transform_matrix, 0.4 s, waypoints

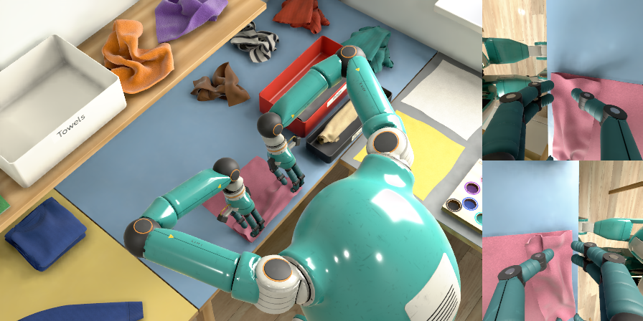R 333 -139 37, -32 0 -95, -95 1 32, 26, tips 0 -22 145, 12 21 147, -12 21 147. L 331 50 36, -30 0 -95, 95 0 -30, 26, tips 0 22 146, 12 -21 147, -12 -21 146. Base. Camera -256 684 1614, 39 -41 -82, -76 -65 -4
right matrix: -0.013 -0.947 -0.321 0.333 -1.000 0.013 0.002 -0.139 0.002 0.321 -0.947 0.037; gripper: 0.026; thumb: 0.000 -0.022 0.145; index: 0.012 0.021 0.147; middle: -0.012 0.021 0.147
left matrix: 0.003 0.953 -0.303 0.331 1.000 -0.003 0.000 0.050 -0.001 -0.303 -0.953 0.036; gripper: 0.026; thumb: 0.000 0.022 0.146; index: 0.012 -0.021 0.147; middle: -0.012 -0.021 0.146
base: 0.000 0.000 0.000

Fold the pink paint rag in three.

right matrix: -0.012 -0.931 -0.364 0.331 -1.000 0.011 0.004 -0.139 0.000 0.364 -0.931 0.030; thumb: 0.000 -0.023 0.145
left matrix: 0.005 0.936 -0.351 0.332 1.000 -0.007 -0.004 0.049 -0.006 -0.351 -0.936 0.028; index: 0.012 -0.021 0.146
